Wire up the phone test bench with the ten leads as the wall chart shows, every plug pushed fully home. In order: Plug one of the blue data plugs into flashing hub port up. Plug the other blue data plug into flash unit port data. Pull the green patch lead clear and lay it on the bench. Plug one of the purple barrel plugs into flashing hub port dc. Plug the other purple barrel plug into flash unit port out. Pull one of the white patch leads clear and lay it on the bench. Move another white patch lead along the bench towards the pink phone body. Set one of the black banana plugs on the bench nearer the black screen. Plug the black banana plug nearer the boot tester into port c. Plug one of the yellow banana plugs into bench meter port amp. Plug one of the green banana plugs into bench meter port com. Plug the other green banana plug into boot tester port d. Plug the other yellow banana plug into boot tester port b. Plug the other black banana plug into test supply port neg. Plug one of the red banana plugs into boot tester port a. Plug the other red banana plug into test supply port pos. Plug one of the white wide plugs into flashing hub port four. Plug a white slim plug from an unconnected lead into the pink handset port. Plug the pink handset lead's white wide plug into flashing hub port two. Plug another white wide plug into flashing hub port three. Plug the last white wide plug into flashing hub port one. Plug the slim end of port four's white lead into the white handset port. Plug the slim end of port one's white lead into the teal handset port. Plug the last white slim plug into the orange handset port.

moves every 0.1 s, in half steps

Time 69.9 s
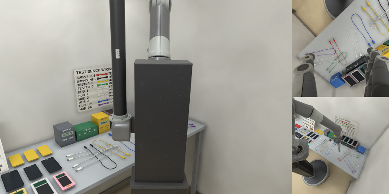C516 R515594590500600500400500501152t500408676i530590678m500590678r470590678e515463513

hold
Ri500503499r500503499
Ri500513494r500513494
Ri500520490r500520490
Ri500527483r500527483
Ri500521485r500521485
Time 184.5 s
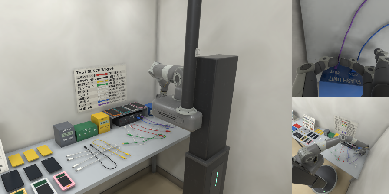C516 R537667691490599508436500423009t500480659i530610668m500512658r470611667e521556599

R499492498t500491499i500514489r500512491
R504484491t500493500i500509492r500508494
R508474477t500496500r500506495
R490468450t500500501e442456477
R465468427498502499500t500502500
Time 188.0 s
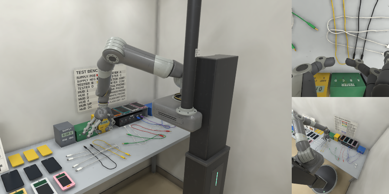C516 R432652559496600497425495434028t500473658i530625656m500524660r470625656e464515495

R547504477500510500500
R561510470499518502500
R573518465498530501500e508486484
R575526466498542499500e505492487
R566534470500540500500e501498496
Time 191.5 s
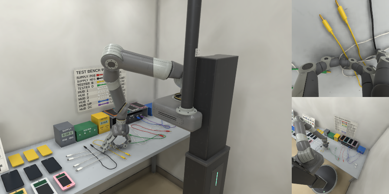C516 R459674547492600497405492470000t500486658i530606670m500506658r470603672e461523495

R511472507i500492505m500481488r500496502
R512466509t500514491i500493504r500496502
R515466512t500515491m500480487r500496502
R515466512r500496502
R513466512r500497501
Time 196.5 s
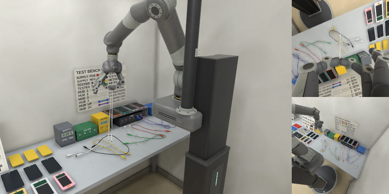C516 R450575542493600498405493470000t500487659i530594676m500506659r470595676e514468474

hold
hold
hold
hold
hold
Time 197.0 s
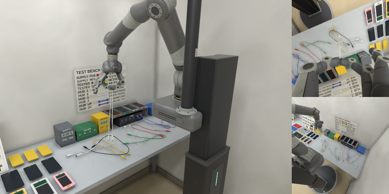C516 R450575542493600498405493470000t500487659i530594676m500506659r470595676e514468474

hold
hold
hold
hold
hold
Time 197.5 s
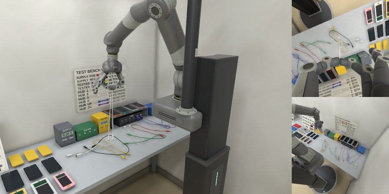C516 R450575542493600498405493470000t500487659i530594676m500506659r470595676e514468474

hold
hold
hold
hold
hold
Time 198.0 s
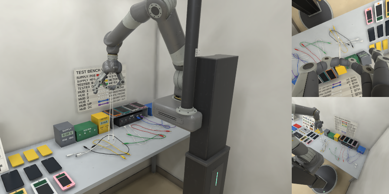C516 R450575542493600498405493470000t500487659i530594676m500506659r470595676e514468474

hold
hold
hold
hold
hold
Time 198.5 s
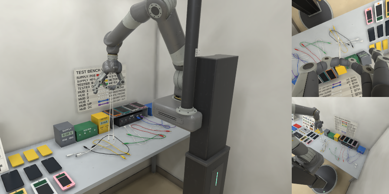C516 R450575542493600498405493470000t500487659i530594676m500506659r470595676e514468474

hold
hold
hold
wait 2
R488500513
R474500528
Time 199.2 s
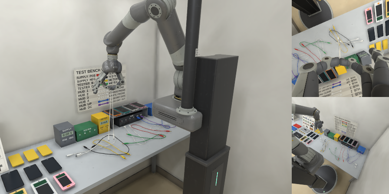C516 R449575543493600498405493470000t500487659i530594676m500506659r470595676e512468475

R465502539
R462502542
R462500544
R463500546
R463500548
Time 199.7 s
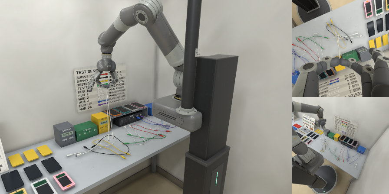C516 R439575555494600498405493470000t500487659i530594676m500506659r470595676e500473483

R463500546500500500500
R463500546
R465500547
R469500541
R477500533
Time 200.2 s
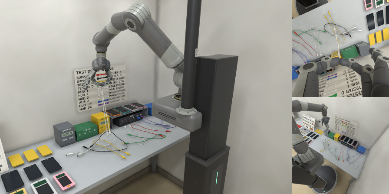C516 R430575567494600497405494470000t500487659i530594676m500506659r470595676e488479493

R489500518
R497498505
hold
hold
hold
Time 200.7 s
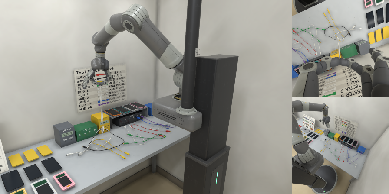C516 R427575570494600498405493470000t500487659i530594676m500506659r470595676e487480494

hold
hold
hold
hold
hold
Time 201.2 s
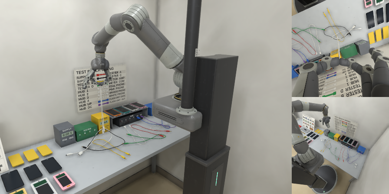C516 R427575570494600498405493470000t500487659i530594676m500506659r470595676e487480494

hold
hold
hold
hold
hold
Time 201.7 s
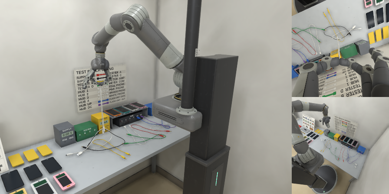C516 R427575570494600498405493470000t500487659i530594676m500506659r470595676e487480494

hold
hold
hold
hold
hold
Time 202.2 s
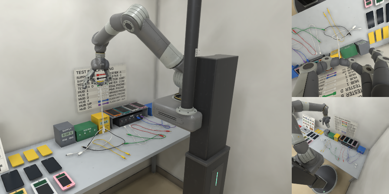C516 R427575570494600498405493470000t500487659i530594676m500506659r470595676e487480494

hold
hold
hold
hold
R502500499500484500500
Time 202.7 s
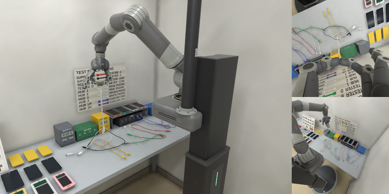C516 R427575570494600498405493470000t500487659i530594676m500506659r470595676e487480494

R505498495500468500500
R508496494500458500500
R508496492500450500500
R508498492500448500500
R508498492500448500500
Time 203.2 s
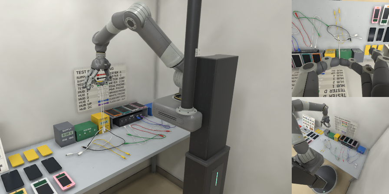C516 R429575568495600495426493433000t500487659i530594676m500506659r470595676e490478496

R508498492500448500500
R508498492500448500500
R508498492500448500500
R508498492500448500500
R508498492500448500500
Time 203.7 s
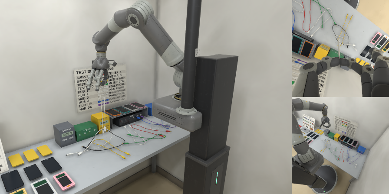C516 R431574566497600494468493405000t500487659i530594676m500506659r470595676e493475498

R506498491500448500500
R506496491500448500500
R508496492500448500500
R508498492500448500500
R508498492500448500500
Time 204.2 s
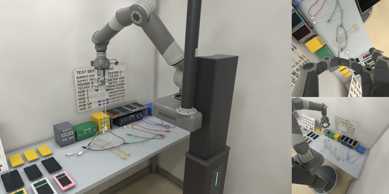C516 R433574563501600493519493402000t500487659i530594676m500506659r470595676e496472499

R506498491501454498500
R506498493501464498500
R503498497500480500500
hold
hold
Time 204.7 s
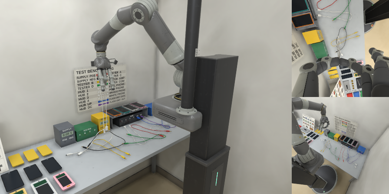C516 R435573562503600494545493411000t500487659i530594676m500506659r470595676e497471500

hold
hold
hold
hold
hold
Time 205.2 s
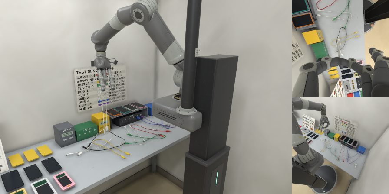C516 R434573562503600494545493411000t500487659i530594676m500506659r470595676e497471500

hold
R516500508500498500500
R537500518500494500500
R555498527500492500500
R566498532500490500500
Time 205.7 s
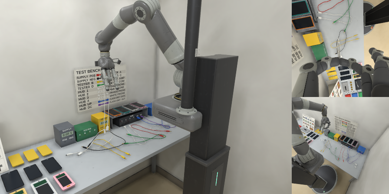C516 R442574565503600494548493413000t500487659i530594676m500506659r470595676e501469501

R570500533500488500500
R570500533500490500500
R570498535500490500500
R568498532499490498500
R557500527501492498500
